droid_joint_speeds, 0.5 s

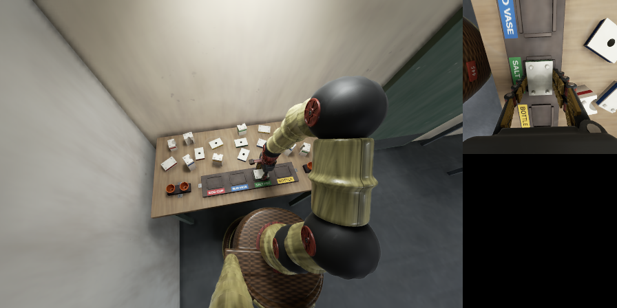R joints -5 5 40 118 2 17 81, 401 33 870, 0 1 -100, 98 21 0, 57. Torso joints 247. Camera 42 195 1721, 49 2 -87, 5 -100 0

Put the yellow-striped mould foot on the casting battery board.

[0.00, 0.00, 0.00, 0.00, 0.00, 0.00, 0.00, 0.46, 0.000]
